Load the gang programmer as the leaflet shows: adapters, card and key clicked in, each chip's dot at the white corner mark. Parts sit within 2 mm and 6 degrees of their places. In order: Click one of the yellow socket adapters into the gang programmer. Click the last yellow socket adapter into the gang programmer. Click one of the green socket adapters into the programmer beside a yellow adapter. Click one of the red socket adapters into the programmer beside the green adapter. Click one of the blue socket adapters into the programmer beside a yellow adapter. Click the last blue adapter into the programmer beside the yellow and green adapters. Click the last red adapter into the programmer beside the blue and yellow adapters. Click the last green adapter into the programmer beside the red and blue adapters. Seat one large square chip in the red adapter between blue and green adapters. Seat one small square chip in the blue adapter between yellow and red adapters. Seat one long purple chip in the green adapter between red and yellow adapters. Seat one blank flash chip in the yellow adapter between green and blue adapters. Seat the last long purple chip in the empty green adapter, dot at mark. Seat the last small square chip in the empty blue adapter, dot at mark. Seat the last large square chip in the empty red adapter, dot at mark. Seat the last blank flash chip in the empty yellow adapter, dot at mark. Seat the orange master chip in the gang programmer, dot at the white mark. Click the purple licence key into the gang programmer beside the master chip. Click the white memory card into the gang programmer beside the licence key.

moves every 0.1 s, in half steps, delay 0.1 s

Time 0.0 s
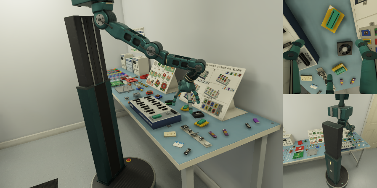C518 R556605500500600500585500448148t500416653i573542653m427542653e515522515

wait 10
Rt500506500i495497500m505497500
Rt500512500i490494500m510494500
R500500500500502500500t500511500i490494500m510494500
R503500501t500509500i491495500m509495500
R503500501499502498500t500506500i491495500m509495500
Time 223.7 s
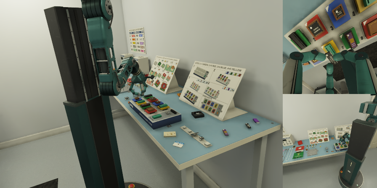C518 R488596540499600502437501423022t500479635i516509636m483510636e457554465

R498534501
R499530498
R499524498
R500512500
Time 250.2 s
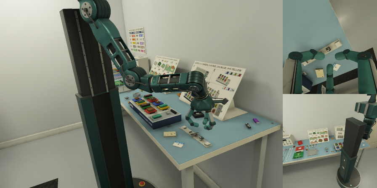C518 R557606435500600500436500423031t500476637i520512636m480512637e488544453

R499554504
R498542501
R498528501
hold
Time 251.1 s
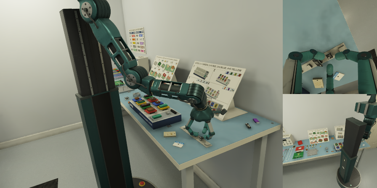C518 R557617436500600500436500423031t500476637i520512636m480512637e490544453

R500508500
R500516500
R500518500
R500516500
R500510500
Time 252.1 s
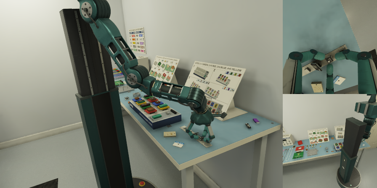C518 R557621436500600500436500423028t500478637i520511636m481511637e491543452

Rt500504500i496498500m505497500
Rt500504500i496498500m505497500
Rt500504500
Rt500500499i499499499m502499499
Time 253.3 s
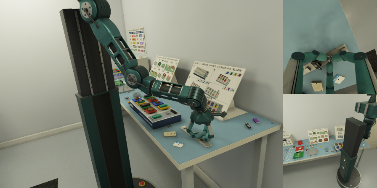C518 R557619436500600500436500423016t500482636i513508635m486508636e490543452

R508458512485476494500
R516464522476460491500
R522478533468444488500m502498499
R524484538466436487500
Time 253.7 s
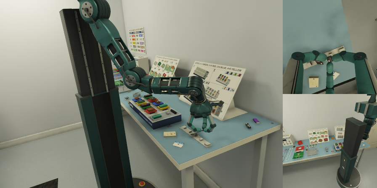C518 R560612439507599486456491411016t500482636i513508635m486508636e488545457

R525484542466434487500
R525486548466432487500
R523484553468432486500
R518484559468432486500
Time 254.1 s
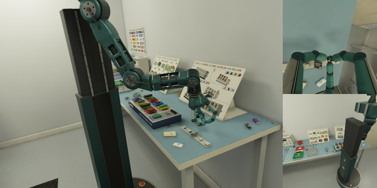C518 R567608449529591470502468405016t500482636i513508635m486508636e486547464

R518482564468432488500
R513482568471432489500
R510482573471430489500
R504484577471430491500
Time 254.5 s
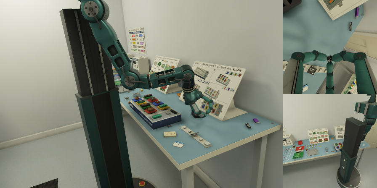C518 R571604463554579471543445429016t500482636i513508635m486508636e482549470

R498482579471428491500
R490484582471428491500
R485486584472428493500
R476488584471428495500
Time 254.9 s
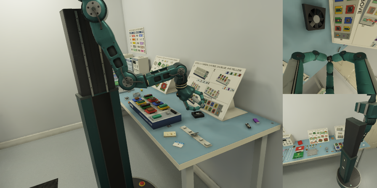C518 R571600482570570489567430474016t500482636i513508635m486508636e477551475

R471490582471430495500
R462492579472430497500
R455492577472428497500
R449494573470428498500
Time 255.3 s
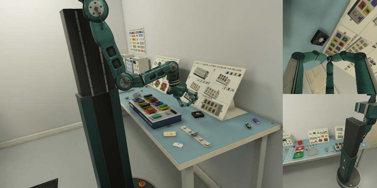C518 R564597500571569512564428527016t500482636i513508635m486508636e472552478

R441498567468428500500
R436498558469430502500
R431500551469430502500
R428500544467430503500
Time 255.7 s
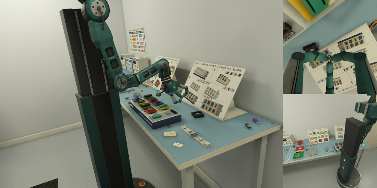C518 R550597515559575531537441572016t500482636i513508635m486508636e466553479

R426500536465432502500
R424500526463432504500
R423500516461434505500
R424498505461434505500t500501500i500498500m502498498
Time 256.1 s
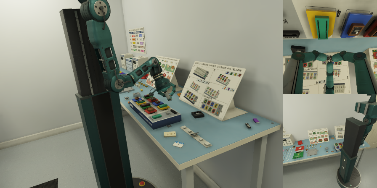C518 R533597523538586535493465594016t500482636i513508635m486508636e460554478

R423498497460434506500i500498500m502498498
R428494489460438506500i500498499m502498498
R437492482460444506500i499498499
R449490480466454505500t500502499i499498499
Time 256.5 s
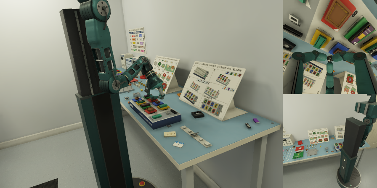C518 R516596521521596520450493586016t500482637i513508635m486508636e455554475

R462492483474464505500i500498500
R479494488482478502500i500498500
R489498493490488501500i500498500
R497498497i499498499
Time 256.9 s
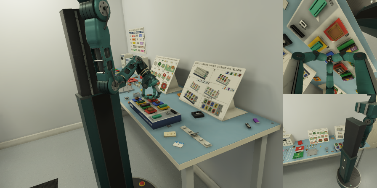C518 R509595518515599506431506572016t500482637i513508635m486508636e453555473

Ri499498499
R500500500i499498499m501499499
Ri499498500m501499499
Ri499498500m501498499
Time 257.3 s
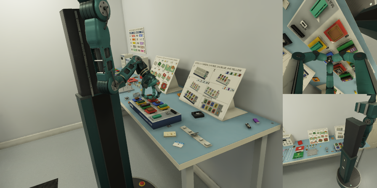C518 R509595517515599506430506571016t500482637i513508635m486508636e453555473

Ri500498500
R498500501498498501500i499498499
R498500505498496501500i499498499
R494500508497492503500i499498499
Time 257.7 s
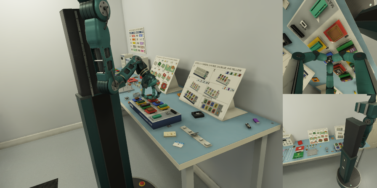C518 R508595517514599506429506571016t500482637i513508636m486508636e453555473

R491500511494488506500i499498499
R490500514494488506500i499498499
R492500513495490504500i499498499
R494500508497492503500i500498499
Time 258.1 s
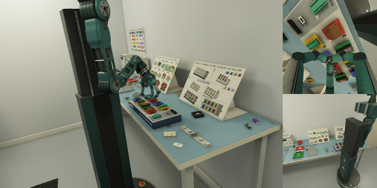C518 R506595520510599503424506564016t500482637i513508635m486508636e454554475

hold
R501500502
hold
R500500500
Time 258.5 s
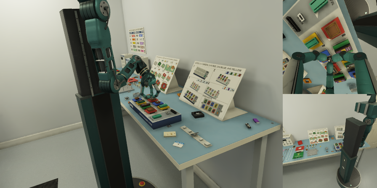C518 R506595521509600502422506562016t500482637i513508635m486508636e455554476

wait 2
B496500501
B485500503
B470500507
B457500510
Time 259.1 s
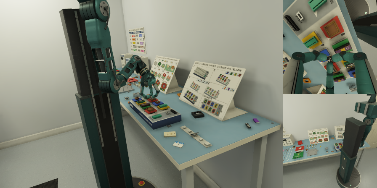C518 R505595523509600503422505562016t500482637i513508635m486508636e453554478

B448500512
Rt500502498i500498500m501498500 B444499513
B446499513
B453500510
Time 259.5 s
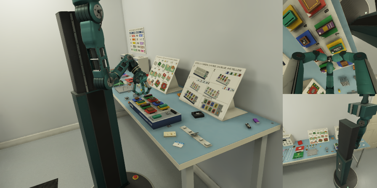C518 R491595544509600502420506559016t500482637i513508635m486508636e442554496

B465500507
B479500506
hold
hold
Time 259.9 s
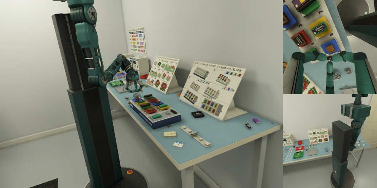C518 R480595559509600502418506557016t500482636i513508635m486508637e432554509

hold
hold
hold
hold
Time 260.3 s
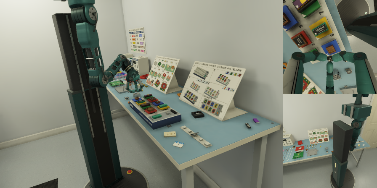C518 R481595558509600503418505557016t500482636i513508635m486508637e432554509

hold
hold
hold
hold
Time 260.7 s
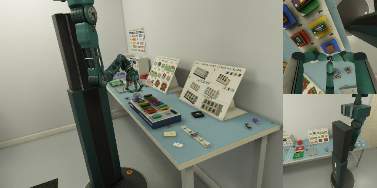C518 R480595558509600503418506557016t500482636i513508635m486508637e432554509

hold
Rt500502499i499498499m501498498
R500504500i499498499m501498498
R504514499i499498499m501498498
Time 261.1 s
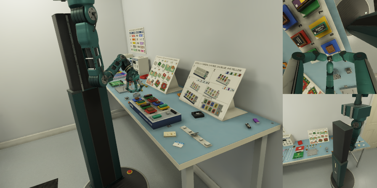C518 R481595558509600503418506557016t500482636i513508635m486508637e432554509

R506522498i499498499
R504528499i499498500m501498499
R500532500i499498500m501498499
R497530499i499498500m501498499
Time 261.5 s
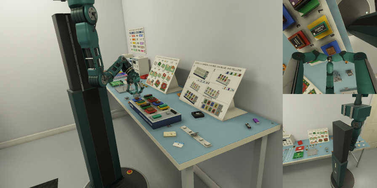C518 R481599558509600503418506557016t500482636i513508635m486508636e432554509

R500522500i499498499m501498499
R500510500
R500502500
hold
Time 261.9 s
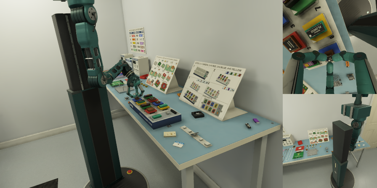C518 R481604558509600503418506557016t500482636i513508636m486508636e432554508

hold
R500500500
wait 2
R501502497501502502500
hold
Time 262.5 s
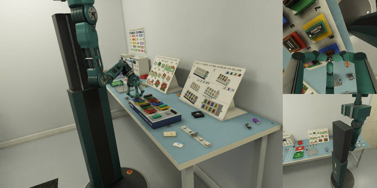C518 R481604558509600503418506557016t500482636i513508636m486508636e432554508

R502504499501502502500
hold
R500504500
R500506500
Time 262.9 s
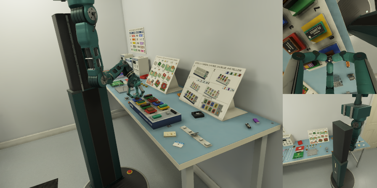C518 R481605558507600503419504558016t500482636i513508636m486508636e432554508

hold
R500502500
hold
Rt500501499i499499499m501499499
Rt500501500i500499500m500499500
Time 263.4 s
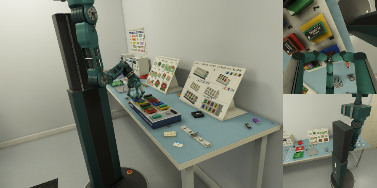C518 R481606558507600503419504558016t500482636i513508636m486508636e432554508

Rt500499500i501500500m499500500
Rt500498500i501501500m499501500
Rt500497500i502501500m498501500
Rt500497500i503502500m497502500
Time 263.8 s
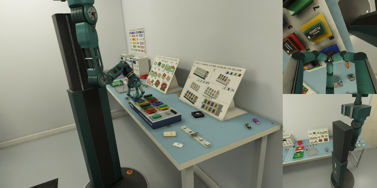C518 R481606558507600503419504558017t500482636i514508636m486508636e432554508

Rt500496500i505503500m495503500
Rm496502500
Ri503502501
hold
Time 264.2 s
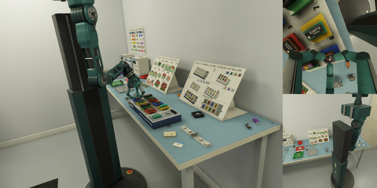C518 R481606558507600503419504558027t500477636i518510636m481511636e432554508

hold
hold
R500488500
R502476499t500498500i502501500m498501500
R520462495499504496500t500493500i507504500m493504500
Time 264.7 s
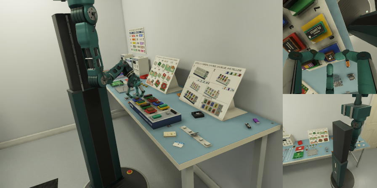C518 R481604558508600503419504558029t500477636i519511636m480511636e432554508

R543454489495508493500
R572464475492514488500
R597478462487518486500
R607490448484520484500
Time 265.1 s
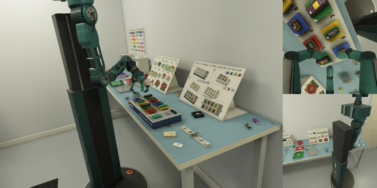C518 R494596553514599498424512564043t500470636i526515636m474515636e435554512

R606496440482520485500
R599500432482518485500
R595502425480518486500
R584504420481516488500
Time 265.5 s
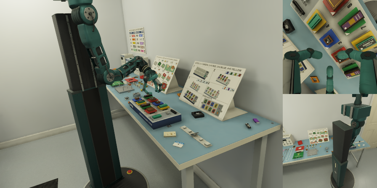C518 R516595539522596483436528572044t500470636i526515636m474515636e442553517

R572504422482512491500
R555504434485510494500
R540504450488506496500
R522504471492504496500
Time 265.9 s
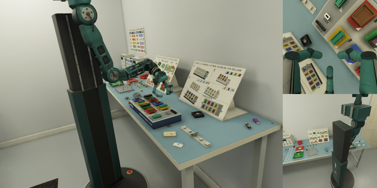C518 R531596523524592469444539573044t500470636i526515636m474515636e450551519

R507502489
R501500497
hold
hold
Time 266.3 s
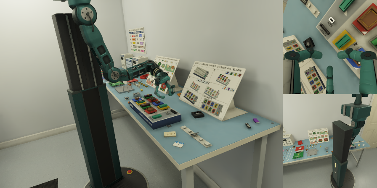C518 R532596520525591467446542573044t500470636i526515636m474515636e452551519

B504500497
B514500490
B527499478
R504502492 B541499467
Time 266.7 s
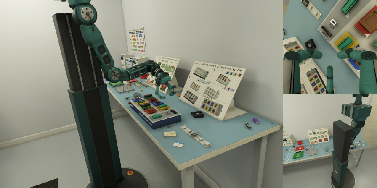C518 R534596516525591466447542574044t500470636i526515636m474515636e453551516

B551498460
B557498456
B559497455
B556498457
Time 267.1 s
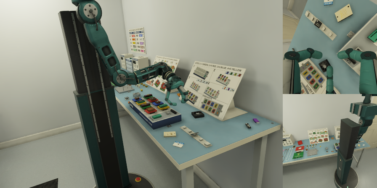C518 R546596481520591464457542580044t500470636i526515636m474515636e464551495

B550498462
B540499469
B528499479
B514499490
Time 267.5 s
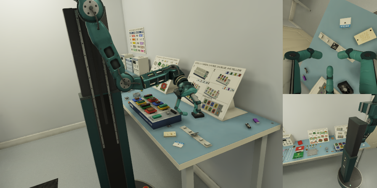C518 R552596450516591462466541584044t500470636i526515636m474515636e472551471

hold
hold
hold
hold
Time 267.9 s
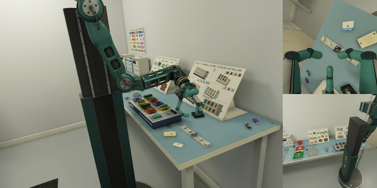C518 R552596448516591461466542584044t500470636i526515636m474515636e474551467

hold
B500500500
hold
R499504503
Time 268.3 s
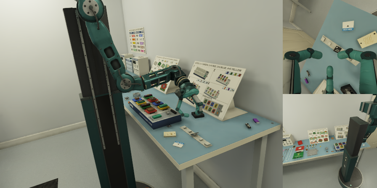C518 R552596448516591462466542585044t500470636i526515636m474515636e474551468

R499510503
R501524497
R504540492
R502556493
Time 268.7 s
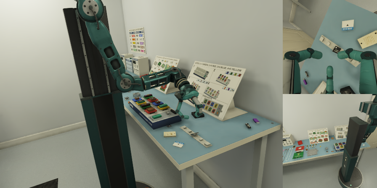C518 R552600448516591461466542584044t500470636i526515636m474515636e474551468

R499564496
R497562499500498500500
R496552501
R498534501
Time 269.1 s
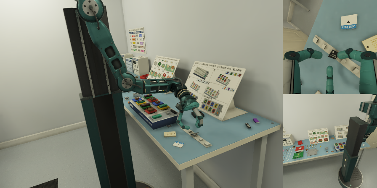C518 R552613447516591461466542584044t500470636i526515636m474515636e475551468

R500520500
hold
R500502500
hold
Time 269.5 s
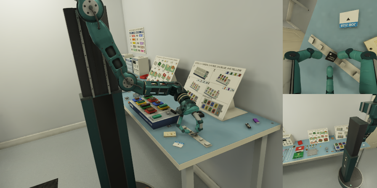C518 R552617447516591461466542584044t500470636i526515636m474515636e477550468

hold
hold
R499508498
R499514498501500502500
R499516498
